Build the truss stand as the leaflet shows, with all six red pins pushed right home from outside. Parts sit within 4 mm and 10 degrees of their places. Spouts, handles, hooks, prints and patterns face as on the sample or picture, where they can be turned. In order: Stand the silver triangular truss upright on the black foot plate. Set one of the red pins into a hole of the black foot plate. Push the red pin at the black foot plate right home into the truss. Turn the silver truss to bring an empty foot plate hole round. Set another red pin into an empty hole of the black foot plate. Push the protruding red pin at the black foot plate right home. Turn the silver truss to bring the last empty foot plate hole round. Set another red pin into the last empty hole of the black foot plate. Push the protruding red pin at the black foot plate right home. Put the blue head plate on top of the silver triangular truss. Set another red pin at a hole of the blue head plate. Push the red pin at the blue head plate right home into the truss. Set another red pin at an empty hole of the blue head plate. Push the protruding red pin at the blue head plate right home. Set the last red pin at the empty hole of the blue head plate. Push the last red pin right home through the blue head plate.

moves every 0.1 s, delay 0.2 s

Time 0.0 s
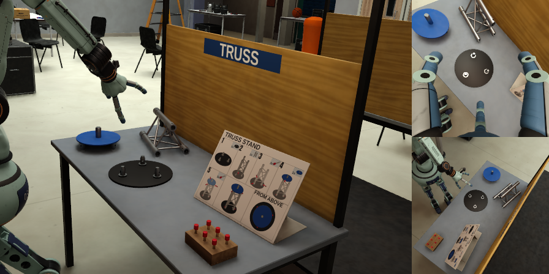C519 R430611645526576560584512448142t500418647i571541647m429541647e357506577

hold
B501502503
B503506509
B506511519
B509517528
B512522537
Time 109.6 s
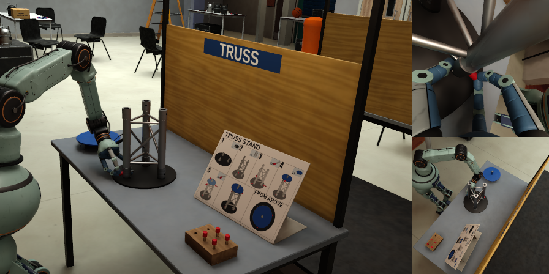C519 R423685649547558433429479432030t500441647i504499643m493498644e382571653

Ri474483469m529483466
Ri475483470m529483467
Ri475484471
Rt500528497i475484472m529484468
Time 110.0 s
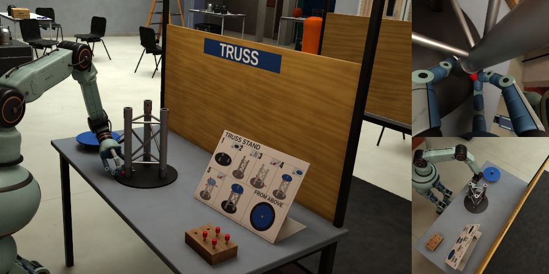C519 R424685650547558434431478432030t500441648i503500642m493499643e383571653

Rm529484469
Ri475485473
Ri475485474
Ri476485474m528484470
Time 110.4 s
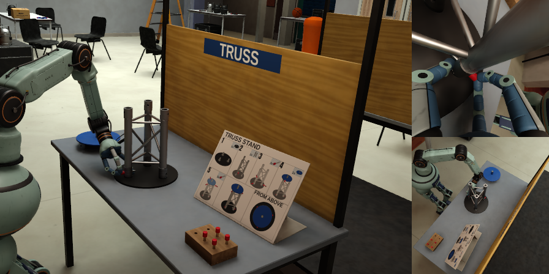C519 R424685650547558434431478431030t500441647i504499641m493499642e383571653

Rt500488500i499497498m505495495
Rt500483498i520509508m483506506
Rt500479496i522511509m483508507
Rt500484496i519512508m486508506
Rt500493499i500502501m501503501
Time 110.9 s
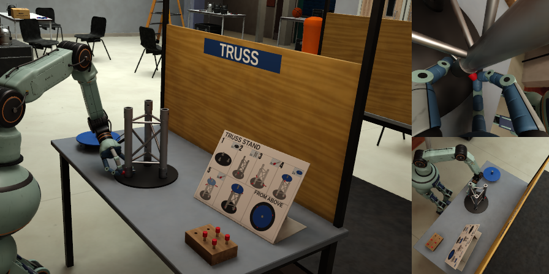C519 R424685650547558434430478432047t500429647i511502645m487500644e383572653

Rt500501501i490497497m511500498
Rt500505502i488495496m514499497
Rt500505502i491497498
Rt500504501
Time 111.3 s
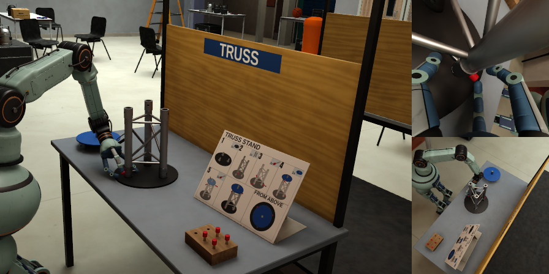C519 R424685650547558433430478432059t500420645i517507648m486505647e383572653

Rt500501501m503500500
Rt500499501m502500500
Rt500500501i499500500
Rt500497499i499500500
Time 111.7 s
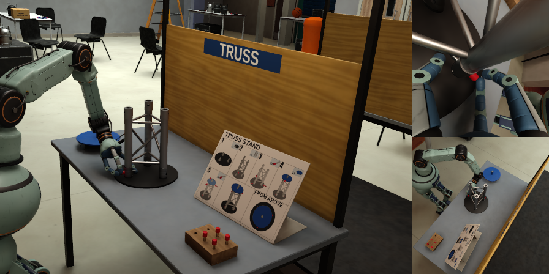C519 R424685650547558433430478432047t500424646i510505647m494504645e383572653

R500500501t500525500i522513501m477513502
R499499501t500526498i542525500m454526501
R496496503t500506499i549529499m447530500
R491492507t500481500i545526498m453526499
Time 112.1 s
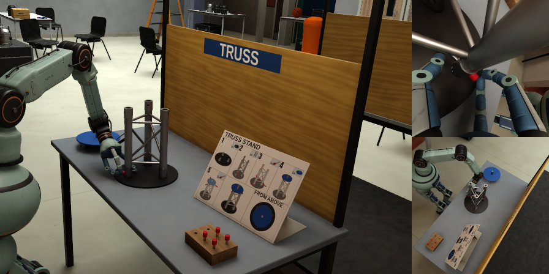C519 R424685650547558433430478432053t500435648i519510648m485509647e383572653

R487487513t500475500m468517498
R483482518501500500500t500484499m469513494
R481475522502501500500m475509492
R481465526504503501500m488504496
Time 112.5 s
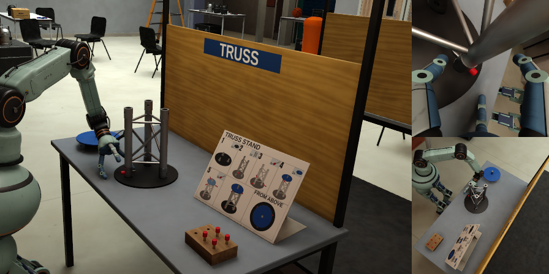C519 R421681654547558433430478432132t500423648i567539648m444537650e380569653

R484458525506504503500m502499501
R488448523509506504500m507496503
R493443520512508504500m507497503
R497439517515509505500
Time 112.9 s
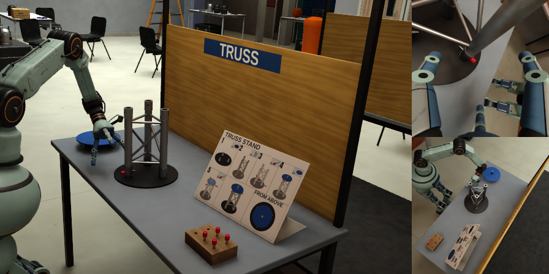C519 R414667664544563436429481433142t500418646i571541647m422544644e374560651

R501439513515509505500
R505437511516510505500
R510439507517511505500
R517441503518513505500
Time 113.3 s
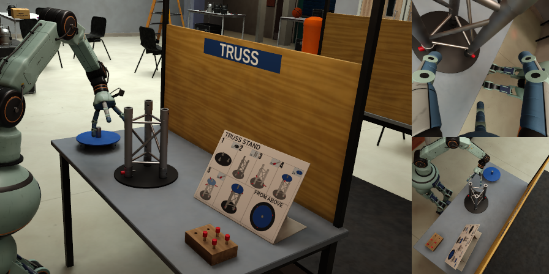C519 R412638673530580448421491440142t500417646i571541647m429541647e373536635

R524443500518514504500
R533449495518516504500
R540458490517517505500
R547467487517519505500
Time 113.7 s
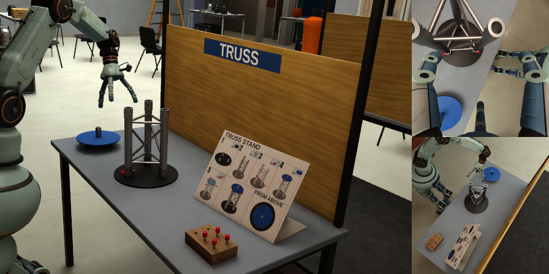C519 R420613675516593467410500456142t500417646i571541647m429541647e376523619

R549478486517519504500
R544493486514516503500
R535506488511513503500
R523515493507509502500
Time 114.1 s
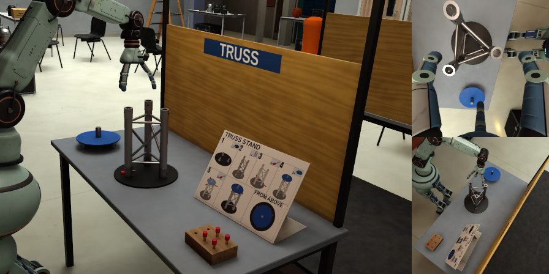C519 R439601669504599490402502483142t500417646i571541647m429541647e383521610

R513517496504505501500
R505514498
R501509499
R500504500
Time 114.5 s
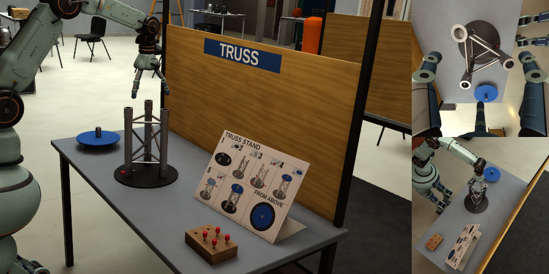C519 R448607667500600500400500494142t500417646i571541647m429541647e387522609

hold
hold
hold
hold
R501504500
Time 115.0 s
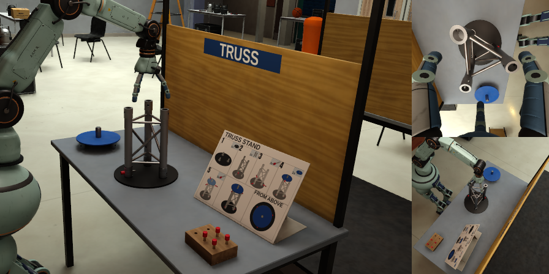C519 R448608666500600500400500494142t500417646i571541647m429541647e387522609

R502509500500501500500
R504515499500502500500
R504521499501502500500
R503523499
R502521500500502500500
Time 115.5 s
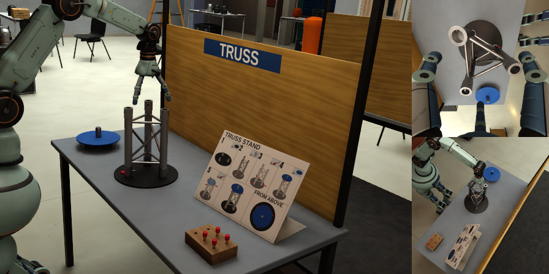C519 R450613666500600500400500496142t500417646i571541647m429541647e389524610

R501516500500508500500
R500511500500515500500
R500505500500520500500
R500501500500524500500
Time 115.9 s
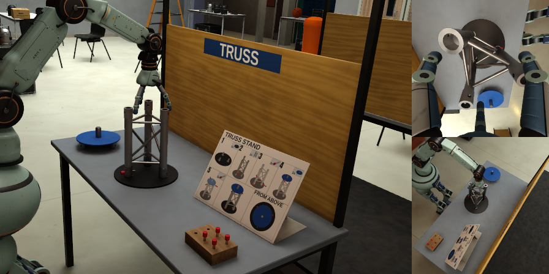C519 R450621666500600500400500502142t500417646i571541647m429541647e391526611

R500500500500529500500m500498500
R500500499500535500500t500502501m497497499
R500500499500540500500i496502501m493495499
R500500500499544500500i495502501m491494498
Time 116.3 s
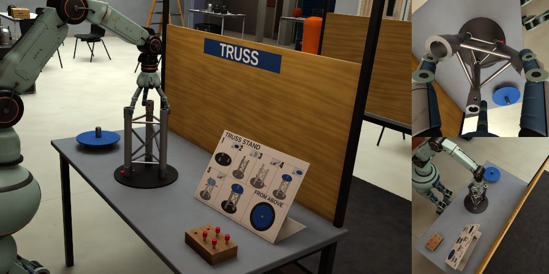C519 R450622666500600501406500533142t500416646i576538646m436547647e391526612

R500500500499546500500t500504502i493502502m489493498
R500500500500547501500i493503502m488492498
R500500499500549501500t500505502i492504502m486491498
R501500500499549501500i492505502m485491497
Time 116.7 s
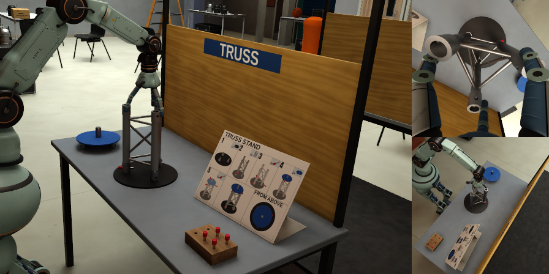C519 R450622666501600501437500577142t500416646i576537645m438548647e390525611

R500500500500548501500i491505502m486491497
R500500500500546500500t500506502i491506502m486491497
R500500500500544500500i492506501m486491496
R500500500501542500500i492506501m486490496
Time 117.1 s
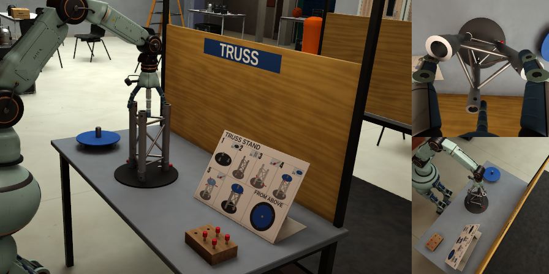C519 R450622666500600500502500600142t500416646i572539646m433546647e391526612

R501500500501538500500m486489496
R501500500500533500500t500506502m486489496
R501500500500528500500m487488496
R500500500501524499500
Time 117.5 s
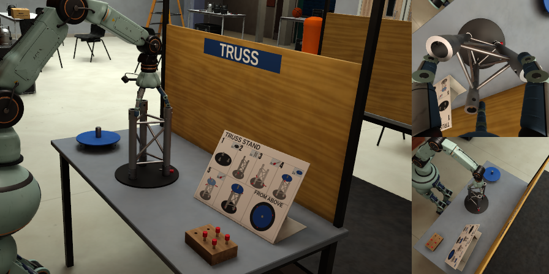C519 R450622666500600500546500589142t500417646i569541647m430543646e391526612

R500500500500517499500t500507503i497504500m488489497
R500499499i498504500m488489497
R501498500500502499500i500504500m490490498
R501496500500494499500i504499500m492492498
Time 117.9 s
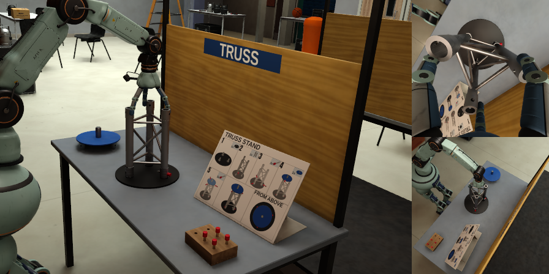C519 R450622666499600500568500574142t500418647i566543647m426539645e391526612

R500488499500490499500i505497499m494494498
R499480499500489499500t500496498i504496499m498498499
R499472499500492499500t500495498m505503502
R500469500t500495498m509508503
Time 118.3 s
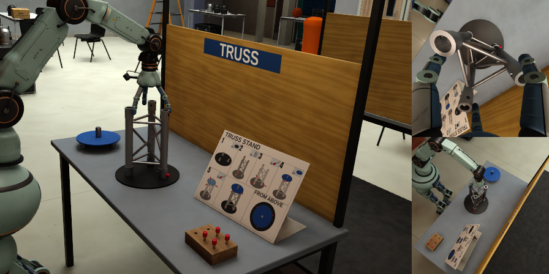C519 R450619666500600500559500581142t500424649i570543647m417530644e390525611

R500474500m509508502
R500483500m507507501
R500492500
Rm502503500
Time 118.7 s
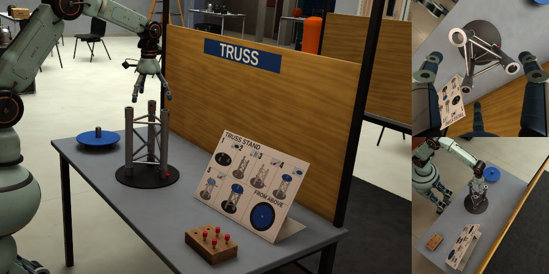C519 R450607666501600501555499583142t500418647i571541646m426537646e388522609

hold
R500500500
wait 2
Rt500504499i495497500m506496501
Ri481489506m521488506
Rt500505500i479487506m521487506
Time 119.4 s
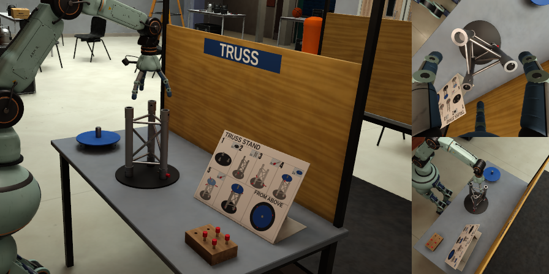C519 R450606666501600500555499583142t500419647i570541647m431540647e387522609

Rt500507501i478487504m522488504
Rt500507501i478487502m522487501
Rt500505500i478488499m522488499
Ri480489499m520489499
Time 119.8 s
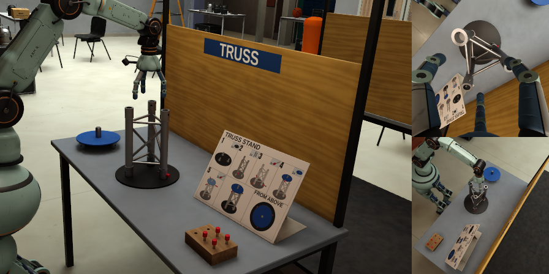C519 R450606666501600500555499583106t500426647i548527652m453527652e387522609

Ri482490498m517490498
Ri484491498m516491498
Ri485491497m515491497
Rt500499500i485491496m515491496
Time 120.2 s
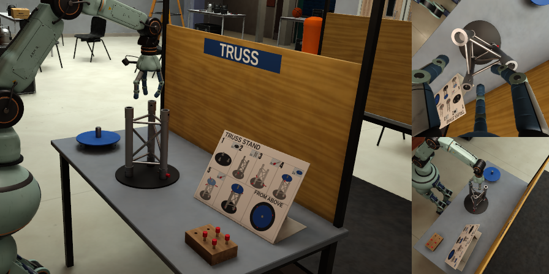C519 R450606666501600500555499583065t500429647i522513651m478513651e387522609

hold
R500500499499499501500i493496498
R502500495498497501500
R505501489496493501500
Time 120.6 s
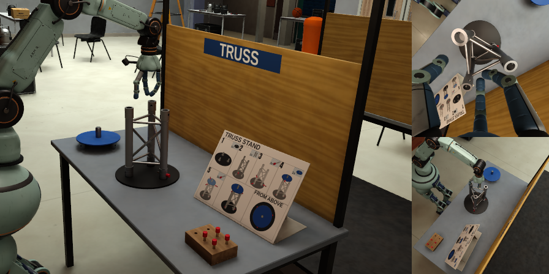C519 R450606666500600500555500584044t500428647i508505647m492504647e388522609

R509503480493486503500
R513505471490480505500
R517507462487476506500
R518508457485473506500
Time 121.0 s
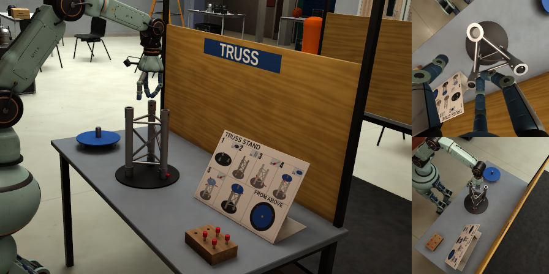C519 R454607657496599490537511592043t500428647i508504647m493504647e391524609

R519511454484471507500
R520513453484470508500
R522516453484470509500
R522518453484471509500
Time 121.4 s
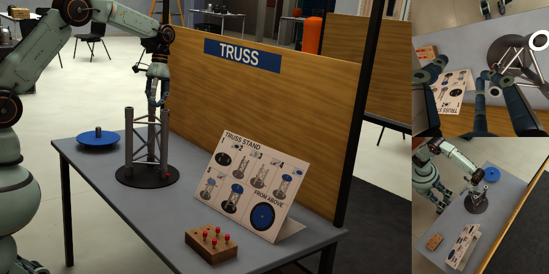C519 R461611637495594467494533594043t500428647i508504647m493504647e397528609

R522520453484471510500
R522520453484471510500
R523521454484471510500
R524522454483471511500
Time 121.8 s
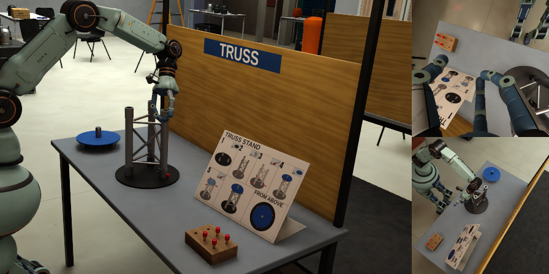C519 R471619616500584445450547573043t500428647i508504647m493504647e402532608

R524522455483471512500
R524522456484472512500
R524523455485472512500
R524523455485472512500
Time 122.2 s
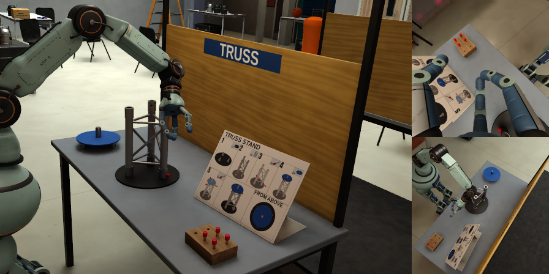C519 R481628595513570429418547532043t500428647i508504647m493504647e408536607

R524524455484472513500
R525526455484472513500
R526530455485473514500
R526532455486474514500
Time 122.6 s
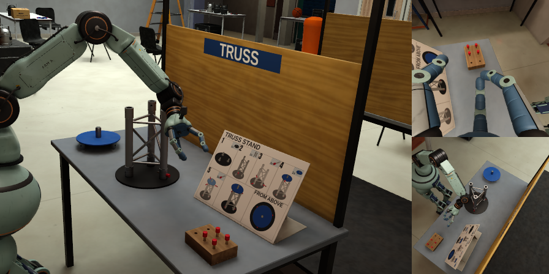C519 R490636577528559424406533492043t500428647i508504647m493504647e413539604

R525535458488477512500
R522537463490481510500
R519538469493485508500
R516535476496490505500
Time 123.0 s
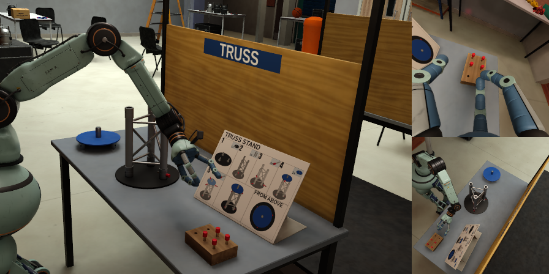C519 R503652556544551426413506452043t500428647i508504647m493504647e424550595

R512530483498495502500
R508524489
R505516494500499500500
R502510496
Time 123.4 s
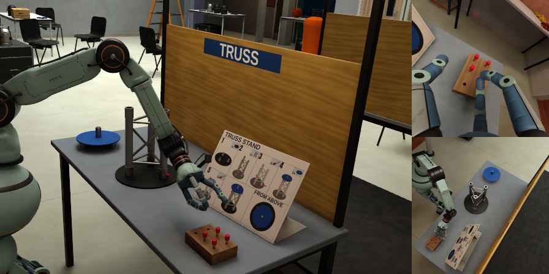C519 R508664549548550428417499444043t500428647i508504647m493504647e430559591

R501505498
hold
R500500500
hold
